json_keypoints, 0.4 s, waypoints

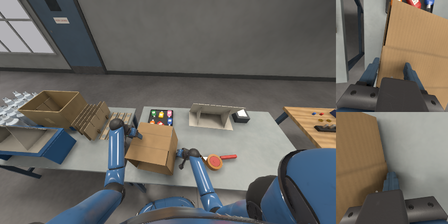R 451 -144 18, 39 33 -86, -30 -83 -46, 0. L 555 143 201, 18 -28 -94, -33 -92 21, 62. Base. Head -9 47. Camera 107 -14 910, 67 -11 -73, -16 -99 0
{"right": {"points": [404.2, -184.2, 120.8, 454.1, -136.1, 22.4, 448.1, -152.8, 13.2]}, "left": {"points": [533.4, 177.0, 314.1, 541.5, 105.7, 209.6, 568.4, 181.1, 192.3]}, "base": [0.0, 0.0, 0.000], "head": [-0.160, 0.822]}

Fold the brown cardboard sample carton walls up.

{"right": {"points": [386.9, -238.4, 170.4, 439.9, -181.5, 78.5, 434.2, -197.2, 67.6]}, "left": {"points": [523.6, 146.3, 314.1, 531.2, 76.0, 209.2, 557.6, 149.6, 192.3]}, "base": [0.1, 0.0, 0.000]}
